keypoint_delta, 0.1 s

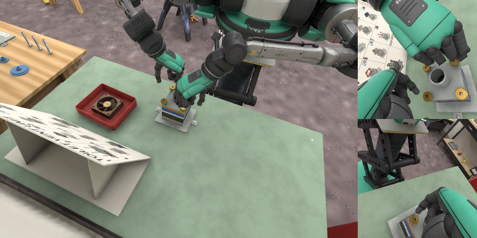R -6 461 513, -12 99 1, 98 12 19, 29, tips 15 16 124, 15 77 126, 6 44 74, -10 40 66, -22 39 60. L 65 459 406, 12 99 -3, 99 -12 7, 30, tips 15 -16 125, 15 -77 126, 6 -44 74, -10 -40 66, -21 -39 60. Camera 1421, 5 80 60, 100 -7 0

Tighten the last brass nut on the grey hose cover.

R502504497529506491517496502t501502499i500496500m500500500r500500500l501500499 L499504505468506509480496500t500498499i500506499m500500499r500500500l500500499
